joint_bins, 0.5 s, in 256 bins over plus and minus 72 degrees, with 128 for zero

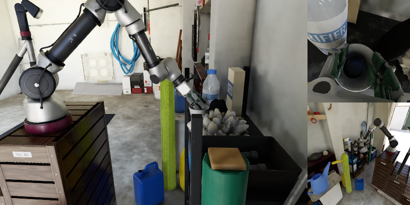R joints -24 40 115 -120 22 -35, 909 161 861, 64 -7 -76, -10 -100 1, 54. Camera 811 -834 1208, -13 94 -31, 99 12 -5

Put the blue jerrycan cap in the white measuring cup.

126 121 133 135 129 122 113
